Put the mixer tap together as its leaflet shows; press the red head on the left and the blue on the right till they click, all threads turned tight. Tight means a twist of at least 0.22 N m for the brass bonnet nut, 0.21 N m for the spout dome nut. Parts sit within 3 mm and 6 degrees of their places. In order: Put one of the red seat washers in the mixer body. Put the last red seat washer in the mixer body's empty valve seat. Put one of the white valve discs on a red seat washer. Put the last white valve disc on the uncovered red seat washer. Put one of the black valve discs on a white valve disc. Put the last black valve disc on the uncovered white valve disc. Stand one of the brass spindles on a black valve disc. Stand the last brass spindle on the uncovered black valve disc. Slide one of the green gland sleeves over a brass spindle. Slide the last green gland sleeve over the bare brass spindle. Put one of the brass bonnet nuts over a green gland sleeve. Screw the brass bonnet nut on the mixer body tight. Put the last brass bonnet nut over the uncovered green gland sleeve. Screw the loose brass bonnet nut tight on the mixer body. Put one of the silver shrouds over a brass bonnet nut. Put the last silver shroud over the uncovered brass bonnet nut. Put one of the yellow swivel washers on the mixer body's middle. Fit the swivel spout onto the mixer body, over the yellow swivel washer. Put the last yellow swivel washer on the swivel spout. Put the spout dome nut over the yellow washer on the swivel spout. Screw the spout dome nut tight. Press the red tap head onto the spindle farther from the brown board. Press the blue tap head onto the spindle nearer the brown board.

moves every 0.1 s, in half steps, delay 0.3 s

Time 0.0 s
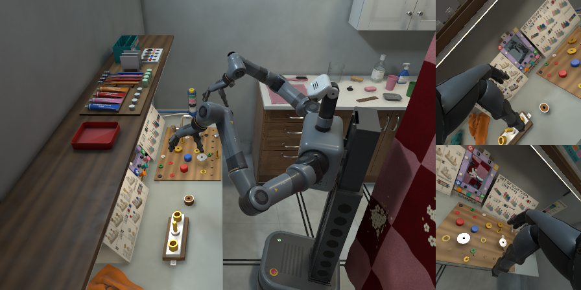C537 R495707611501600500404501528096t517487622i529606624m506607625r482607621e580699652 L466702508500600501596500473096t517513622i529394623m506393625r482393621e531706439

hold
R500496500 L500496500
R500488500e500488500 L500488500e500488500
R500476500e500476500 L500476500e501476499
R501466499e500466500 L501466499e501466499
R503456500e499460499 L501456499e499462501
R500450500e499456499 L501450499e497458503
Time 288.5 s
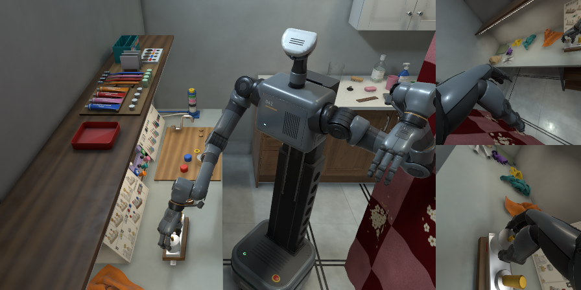C537 R454770445500600500448500415047t517517624i527581625m506580625r487542557e496725550 L621655425499600500568501573096t517513622i529394623m506393625r482393621e677684466

hold
Rt501513498i500493500m500493499
Rt500501500i500499500m500499500
Rt500499500i500501500m500501500
Rt500499500i500502500m500502500
Rt500499500i500502500m500502500
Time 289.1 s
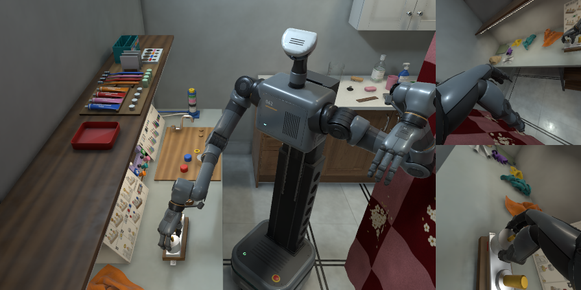C537 R454770445500600500448500415048t517516624i527581625m506580625r487542557e496725550 L621655425499600500568501573096t517513622i529394623m506393625r482393621e677684466

Rt500498500i500503500m500503500
Rt500490500i501508500m500508500r500499504
Rr500498506
Ri500503500m500504500r500498506
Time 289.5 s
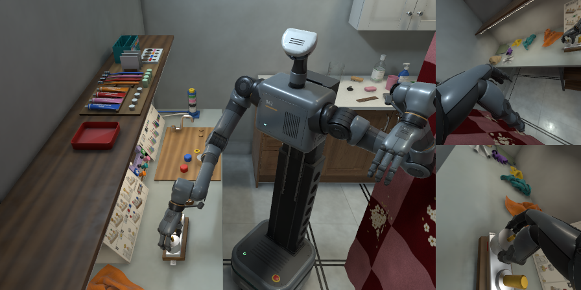C537 R454770445500600500448500415052t516514624i527583625m506582625r487542557e496725550 L621655425499600500568501573096t517513622i529394623m506393625r482393621e677684466

Rr500499505
Rr500500504
Rt501500500
hold
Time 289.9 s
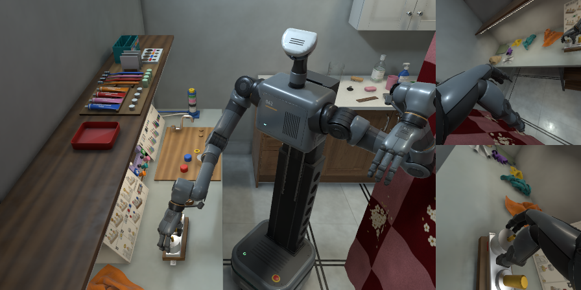C537 R454770445500600500448500415068t516504624i527590625m506589625r487540563e496725550 L621655425499600500568501573096t517513622i529394623m506393625r482393621e677684466

hold
R500490500t500502500m500499500
R500474500t500511500i500496500m500495499r500500499
R500454503t500503500i500499500m500498500r500500501
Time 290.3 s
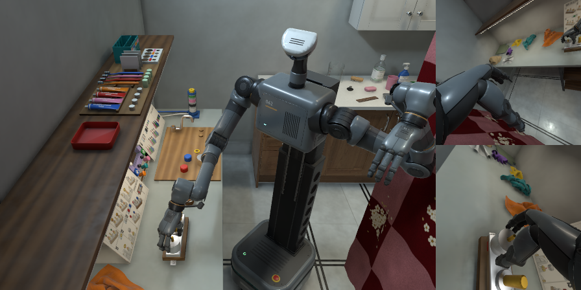C537 R454770445500600500448500415069t517504624i527589625m506589625r487540566e496725550 L621655425499600500568501573096t517513622i529394623m506393625r482393621e677684466

R500434506t500498500m500501500
R504430527501494499500r500500501
R510444562501486499500
R513466591500480500500
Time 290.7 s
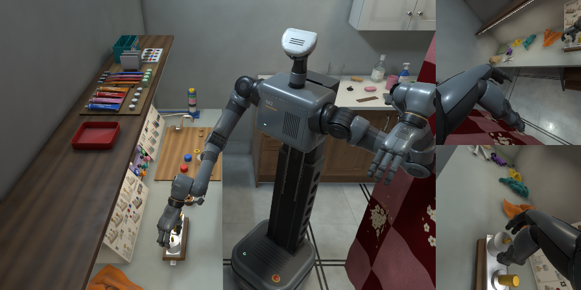C537 R454761445500600500448499415062t517509624i527588625m506587625r487540567e495724550 L621655425499600500568501573096t517513622i529394623m506393625r482393621e677684466

R514482603500478500500
R516494608501478499500
R517502606501476499500
R517506603501476499500
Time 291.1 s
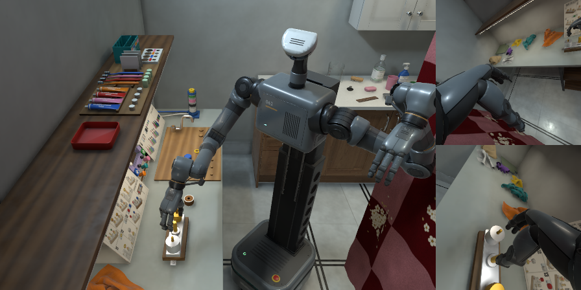C537 R456752462499600499459499409066t517505624i527588625m506588625r487540567e494728566 L621655425499600500568501573096t517513622i529394623m506393625r482393621e677684466

R517508603501478499500
R516508605501478499500
R514510606501476499500
R516512605501476499500
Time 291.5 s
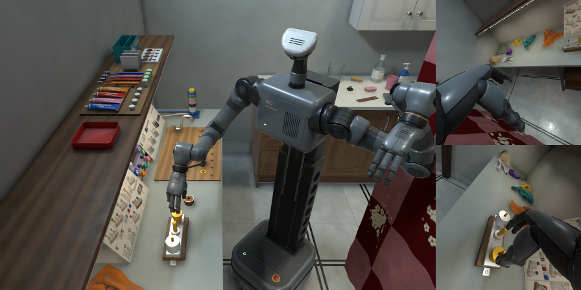C537 R460752484500600499475499403066t517505624i527588625m506588625r487540567e496728588 L621655425499600500568500573096t517513622i529394623m506393625r482393621e677684466

R516514605501478499500
R516516605501478499500
R517516603501476499500
R517516603500476500500
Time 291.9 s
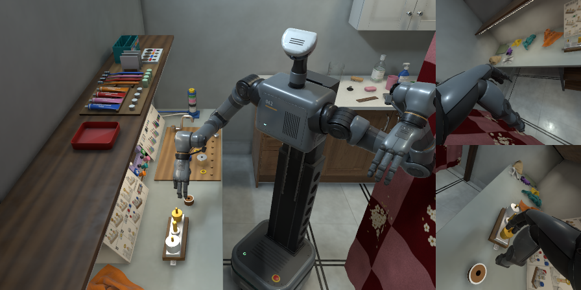C537 R463754507500600500492500400066t517505624i527588625m506588625r487540567e502723609 L621655425499600500568501573096t517513622i529394623m506393625r482393621e677684466

R514518603500478500500
R514518603501478499500
R516518602501478499500
R516518602503478500500
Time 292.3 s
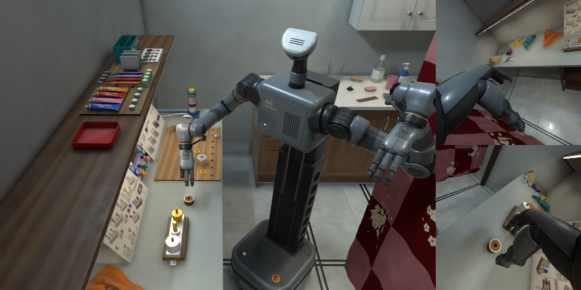C537 R466758529500600499510499400066t517505624i527588625m506588625r487540567e511715626 L621655425499600500568501573096t517513622i529394623m506393625r482393621e677684466

R516520602503478500500e549466536
R516520602501478499500
R516520602501478499500
R516522602501478499500
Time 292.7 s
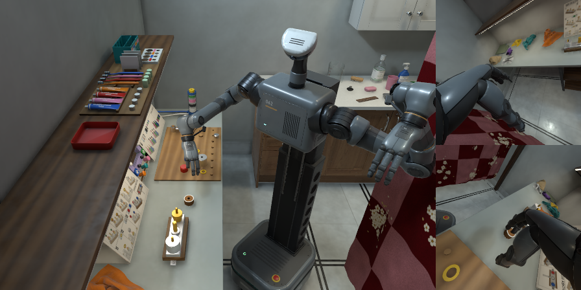C537 R470761551499600500526500403066t517505624i527588625m506589625r487540567e522706637 L621655425499600500568501573096t517513622i529394623m506393625r482393621e677684466

R514522601501478499500
R513522594501478499500
R512520581503482500500
R509516561501486501500
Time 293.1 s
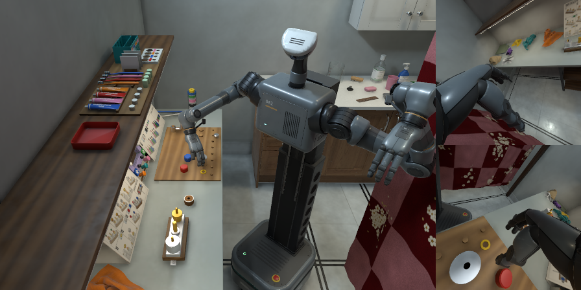C537 R473765571500600500540500408066t517505624i527588625m506589625r487540567e529701641 L621655425499600500568501573096t517513622i529394623m506393625r482393621e677684466

R507512538500490500500
R503508523
R500504508
hold
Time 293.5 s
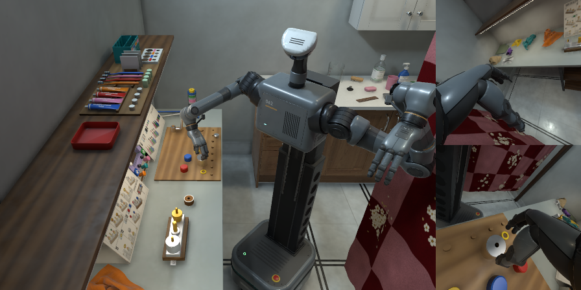C537 R475769587500600499551500414066t517505624i527588625m506589625r487540567e534696644 L621655426499600500568501573096t517513622i529394623m506393625r482393621e677684466

hold
hold
hold
hold
hold
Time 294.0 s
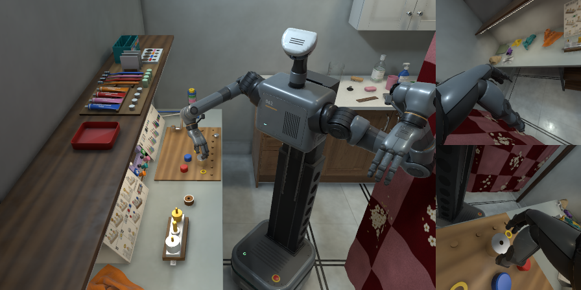C537 R475770588500600500552500414066t517505624i527588625m506589625r487540567e535696644 L621655425499600500568501573096t517513622i529394623m506393625r482393621e677684466

R501506499
R503514497
R503522497
R501528499t500502500i500499500m500497500
R503528500t500504500i500497500m500495500
R501524499t500504500m500495500
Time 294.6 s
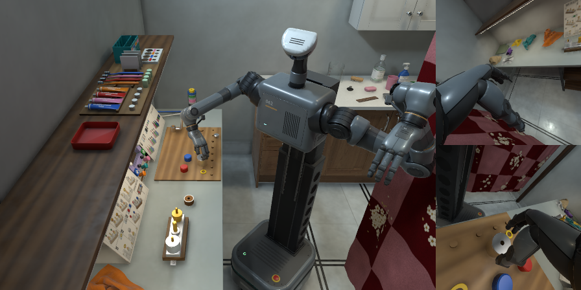C537 R475772588500600500552500414066t517505624i527588625m506589625r487540567e534697643 L621655425499600500568501573096t517513622i529394623m506393625r482393621e677684466

R500518500t500504500i500496500
R500510500t500500499i500501500m500499500
R500504500t500507500i500497500m500496500r500500499
R500502500t500501500i500499500m500499500
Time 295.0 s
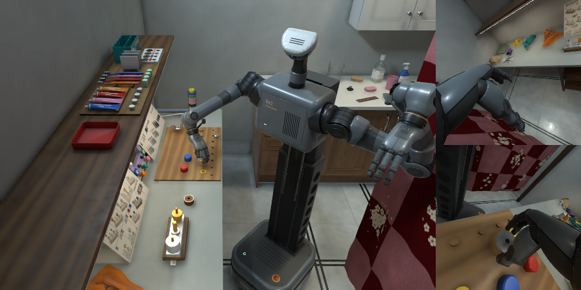C537 R476778588500600500552500414058t517509624i527585625m506584625r487540567e534699642 L621655425499600500568501573096t517513622i529394623m506393625r482393621e677684466

Rt500507500i500497500m500497500
Rt500502500m500497500
Rt500504500i500496500m500495500r500500501
Rt500498500i500496500m500500499
Ri500495500m500501500
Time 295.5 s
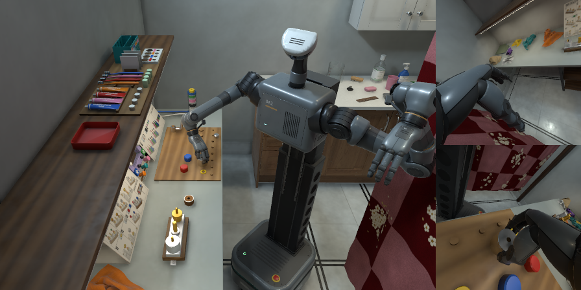C537 R476778588500600500552500414052t517513624i527583625m506581625r487540566e534699642 L621655425499600500568501573096t517513622i529394623m506393625r482393621e677684466

Rt500506499i500499499m500497499r500500499
Rt501518498i500495499m500491499r500500497
Rt502528495i499490499m500487497
Rt502527495i499488499m500487497r500500497
Rt502527494i499487498m500485496r500500497
